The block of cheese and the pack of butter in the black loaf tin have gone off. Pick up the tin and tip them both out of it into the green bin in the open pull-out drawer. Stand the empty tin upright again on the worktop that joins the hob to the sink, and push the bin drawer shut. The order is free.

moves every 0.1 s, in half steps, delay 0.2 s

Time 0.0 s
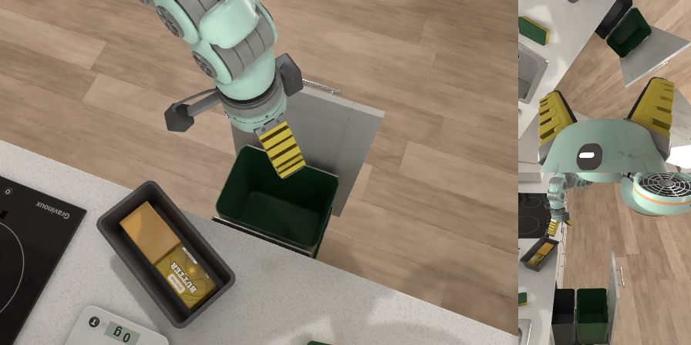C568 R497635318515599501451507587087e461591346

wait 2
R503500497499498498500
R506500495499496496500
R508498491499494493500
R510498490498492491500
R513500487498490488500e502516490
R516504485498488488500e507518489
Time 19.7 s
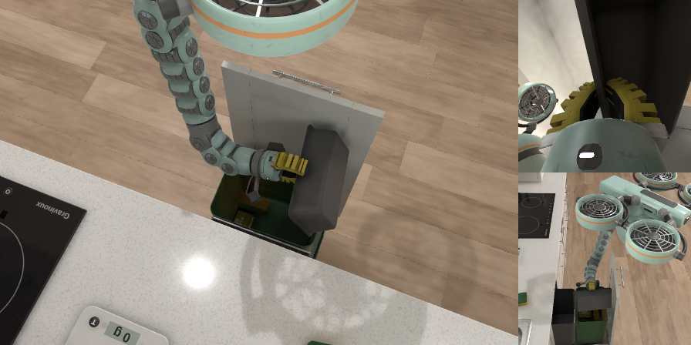C568 R517752353590469470528595488002e454737391

R501454494e494472508
R505430488e494464508
R510418487e508456509
R504438492e521454506
R497464500e523450499
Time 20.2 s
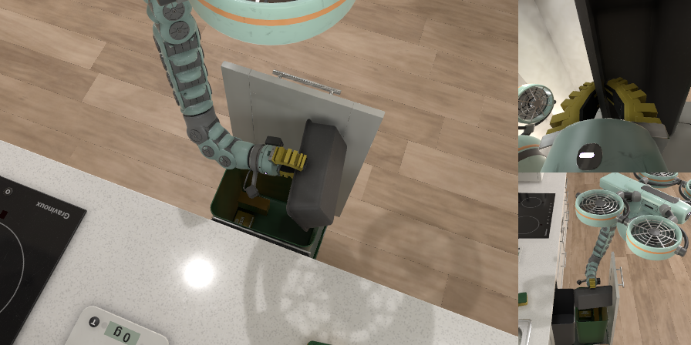C568 R516745354591472470527596490003e453732394

R500456497e519448495
R504450492e514450489
R504450489e507454489
R502458496e501460494
R501462504499500498500e498462501
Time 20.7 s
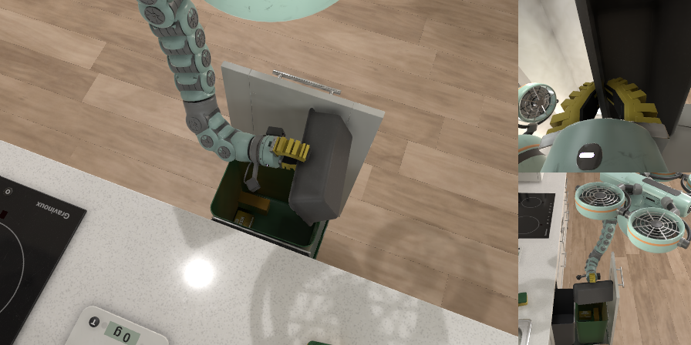C568 R517733353590470470528595489002e456720395

R498460501e500460500
R500460500e500460500
R500460497e500460500
R503462500e497462497
R500462500e497460497
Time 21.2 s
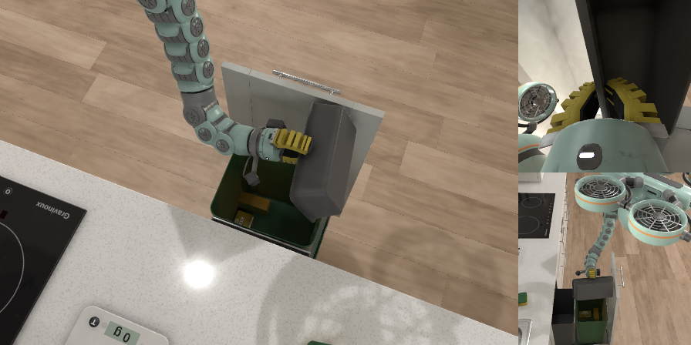C568 R517722353590469470528595488002e456710395

R500460500e499460498
R499460498e499458498
R502458499e501460502
R499462498e499460498
R500460500e500460500
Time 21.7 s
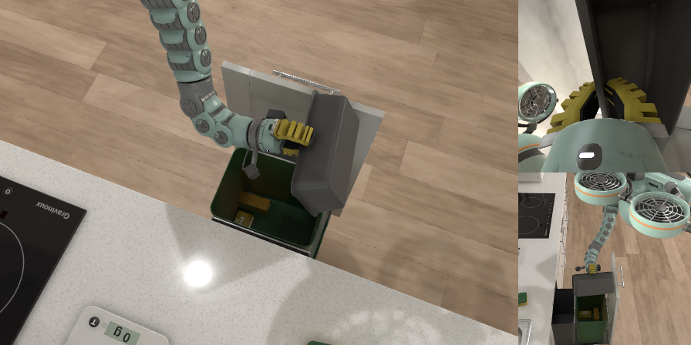C568 R517712353590469470528595488002e456700395

R500460500e497460497
R502456499e500458500
R502458499e500458500
R499460498e500460500
R500464500e497462497
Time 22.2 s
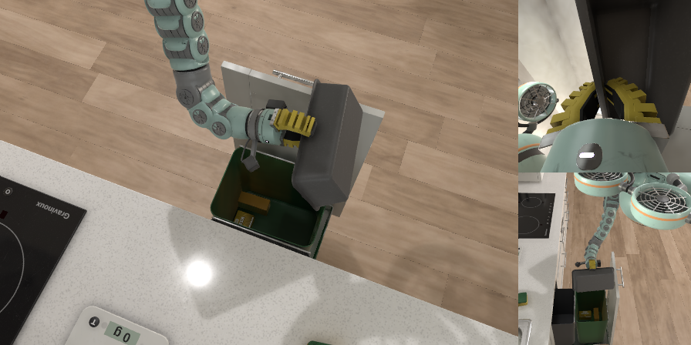C568 R517703353590469470528595488002e456690395

R500462500e497462497
R502460499e499460498
R499462498e498460494
R500470500e489458480
R500480500e488468476
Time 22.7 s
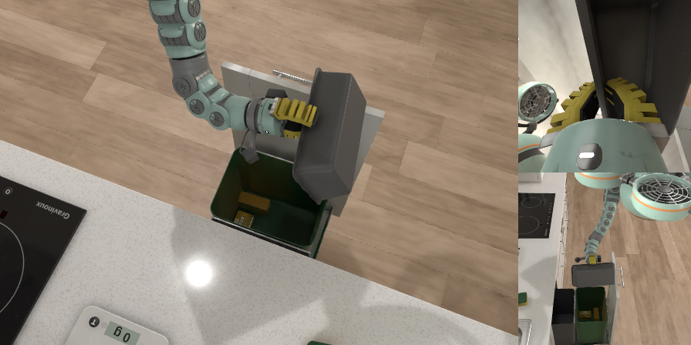C568 R517692353590469470528595488002e456680395

Re492484484
hold
hold
hold
hold
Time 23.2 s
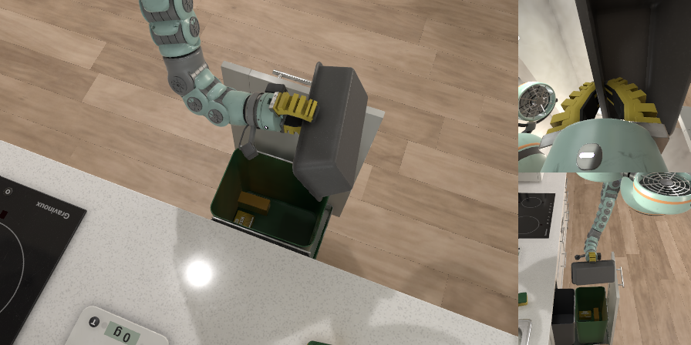C568 R517688353590469470528595488002e454674391

R483516501504498505500
R463534505507496512500
R439550508509492521500
R432556509509488526500
R437550505506482529500
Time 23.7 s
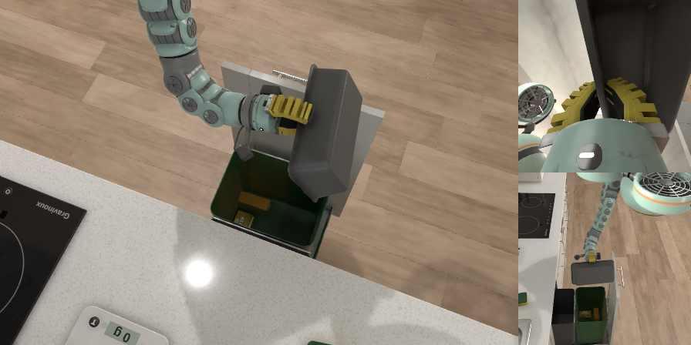C568 R513692354592474471524597491002e452674392

R450538502504478530500
R466526499503474529500
R476520502502474527500
R484512500500474526500
R489510499499472527500
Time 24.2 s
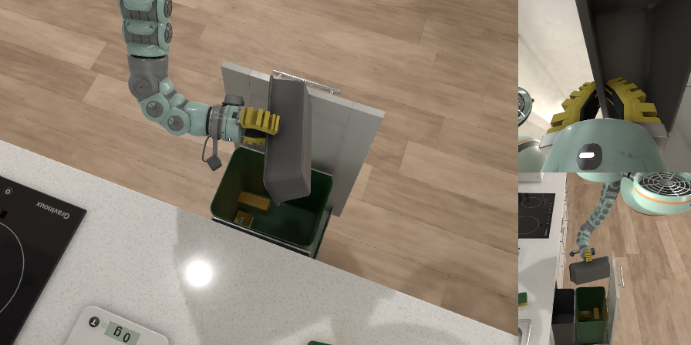C568 R499704355599502487498600498002e441674389

R495504494496472527500
R499502493496474527500
R501498492494474528500
R502494490492474528500
R504492489490474526500
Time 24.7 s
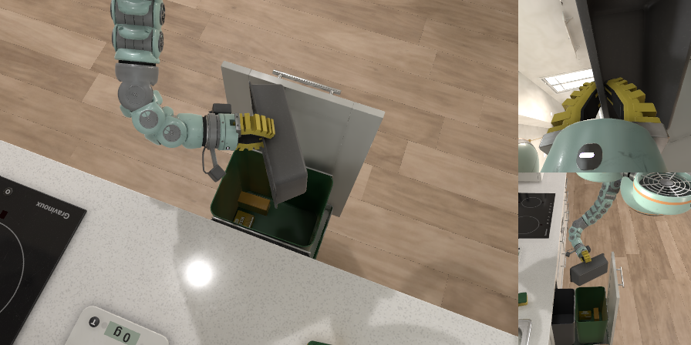C568 R496707355596527511474596492002e440669381

R507492489489476527500
R510490490487476526500
R511488491486476527500
R513484487486476527500
R514484486483478527500
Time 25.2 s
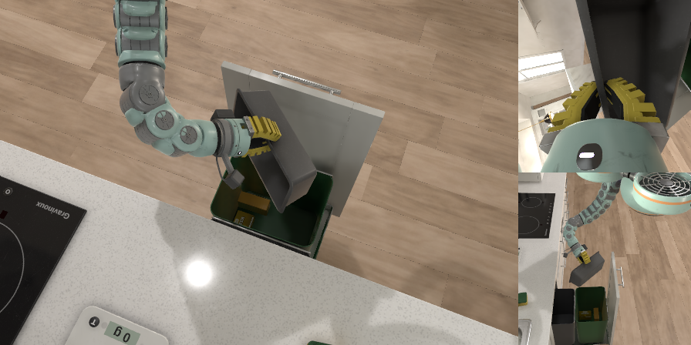C568 R497706352583549527456587477002e444663373

R517482483480480526500
R519480485480480526500e532470479
R517478483479482525500
R516476482476482525500
R512478480475484526500
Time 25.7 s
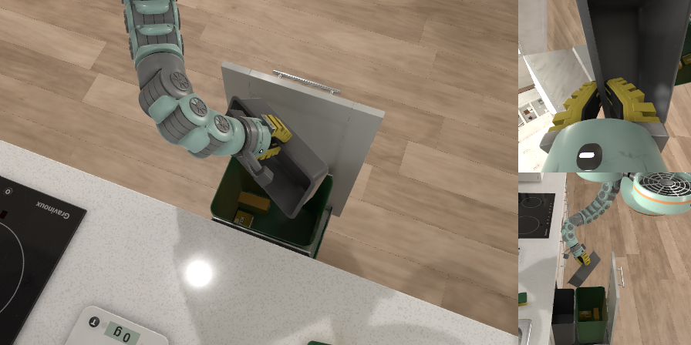C568 R501702349559574533443567452001e452656367

R509476477473486527500
R503472472472490526500
R496470470471492524500
R488470466471492524500
R482470463468494524500
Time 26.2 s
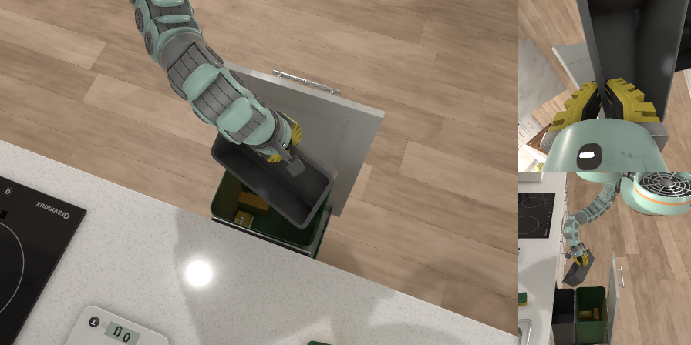C568 R504696343535591519438538431001e461649365

R474474459468498524500
R467478457469500525500
R458486452470502527500
R447494448470506527500
R433506444472510526500
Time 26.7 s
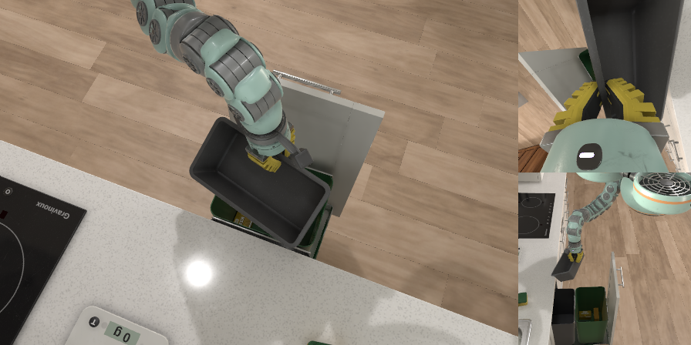C568 R499689333514599493437504423001e463644365

R422516440472514526500
R414524439475516526500e483502498
R412524437476516525500
R418520443478516521500
R428520450483512517500
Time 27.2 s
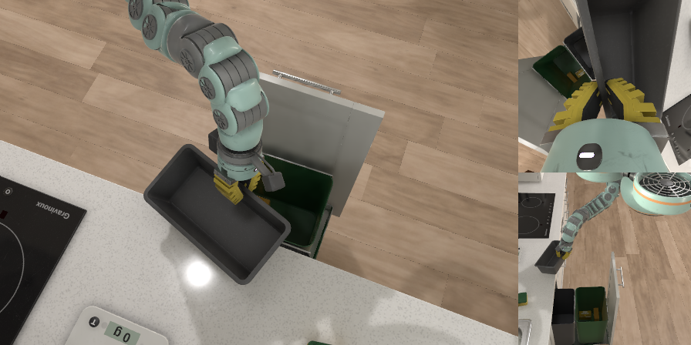C568 R482693318490595470433471431001e460644365

R450524464490508510500
R467528473
R482528484
R486524493
R495518497
